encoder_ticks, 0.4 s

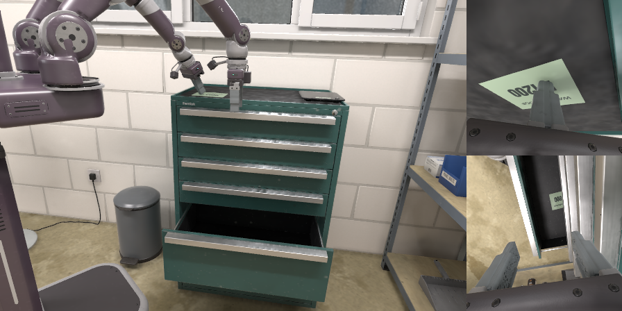R joints 5 39 18 75 0 47 44, 543 -235 969, 3 0 -100, 76 64 2, 76. L joints -14 35 25 75 -26 15 37, 622 77 978, 51 -1 -86, 1 100 0, 0. Torso joints 741. Camera -131 -969 1153, 63 69 -34, 75 -66 3
2110,2486,2253,2901,2051,2579,2551,76,1890,2446,2338,2907,1753,2224,2467,0,741

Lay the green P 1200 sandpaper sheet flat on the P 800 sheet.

2111,2487,2253,2900,2052,2579,2550,76,1842,2362,2431,2931,1637,2217,2624,0,741
